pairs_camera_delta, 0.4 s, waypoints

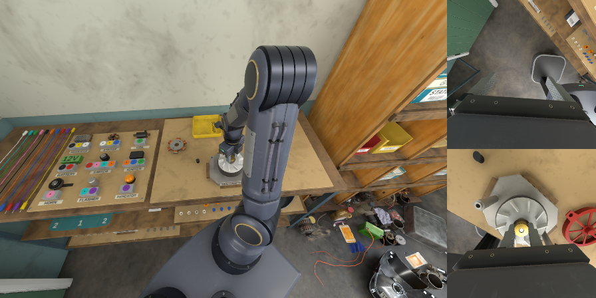R 35 38 752, 0 61 79, 68 -58 45, 27. L -564 343 256, 0 61 79, 73 -54 42, 110. Base. Head -43 52. Camera 740, 0 -61 -79

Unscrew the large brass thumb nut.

R: position x=+0 y=+0 z=+1 rotation rx=+0.0 ry=+0.3 rz=+0.2 grip=+11 | L: position x=+1 y=+0 z=+0 rotation rx=+0.0 ry=+0.0 rz=+0.0 | base forward=+0 left=+0 turn_left=+0.1
